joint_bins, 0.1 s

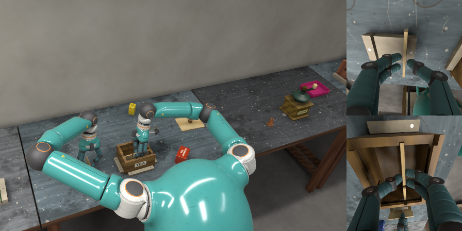R joints 101 35 -60 100 -89 92 87, 429 45 69, -9 18 -98, -100 1 9, 4, tips 0 -12 145, 12 9 147, -12 9 147. L joints 115 77 -93 108 -73 86 -39, 446 261 59, -19 6 -98, -3 -100 -6, 11, tips 0 14 145, 12 -13 147, -12 -14 146. Torso joints 410. Base. Camera -531 525 1227, 63 -43 -65, -46 -88 12

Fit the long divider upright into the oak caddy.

128 128 128 128 128 128 128 14 128 128 128 128 128 128 128 128 128 128 128 128 128 128 128 128 6 128 126 128 128 129 128 128 129 128 128 128 128 128
